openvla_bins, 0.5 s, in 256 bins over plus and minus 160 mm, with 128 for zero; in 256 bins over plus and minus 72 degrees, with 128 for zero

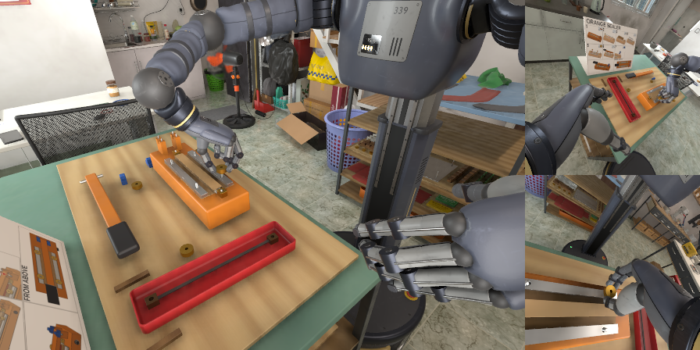R -97 -20 654, 3 84 54, 96 -18 23, 19, tips 15 30 124, 24 63 125, 6 64 125, -10 43 56, -22 42 51. L 153 38 277, -17 5 98, 92 -36 18, 96, tips 15 12 123, 21 -106 124, 4 -106 125, -13 -107 122, -28 -104 102. Base. Camera 441, -3 -84 -54

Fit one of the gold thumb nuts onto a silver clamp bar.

128 135 132 128 128 128 11 128 128 128 128 128 128 128 128 128 128 128 128 128 128 128 128 128 128 128 128 128 255 128 128 128 128 128 128 128 128 128 128 128 128 128 128 128 128 128 128
